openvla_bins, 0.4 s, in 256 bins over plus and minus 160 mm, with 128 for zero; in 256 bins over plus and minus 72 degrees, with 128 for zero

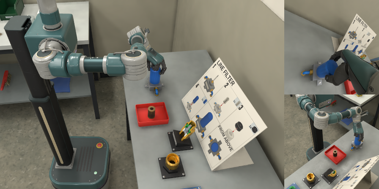R 71 -131 1345, -2 71 71, 93 27 -25, 48, tips 14 15 124, 24 78 125, 6 78 125, -10 42 57, -22 42 51. Base. Camera 968, 1 -71 -70

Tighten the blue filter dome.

127 128 128 127 192 191 89 128 128 128 128 128 128 128 128 128 128 129 127 128 128 128 128 128 128
